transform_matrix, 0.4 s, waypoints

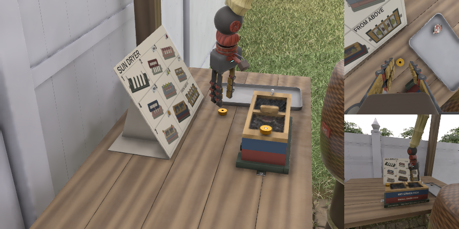R 504 -135 73, -2 -24 -97, -83 -53 15, 43. Camera 737 1114 672, -4 -88 -47, -100 6 -2
matrix: 0.551 -0.835 -0.019 0.504 -0.814 -0.532 -0.236 -0.135 0.186 0.145 -0.972 0.073; gripper: 0.043

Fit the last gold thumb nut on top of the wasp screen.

matrix: 0.852 -0.524 -0.007 0.505 -0.524 -0.851 -0.041 -0.139 0.015 0.039 -0.999 0.064
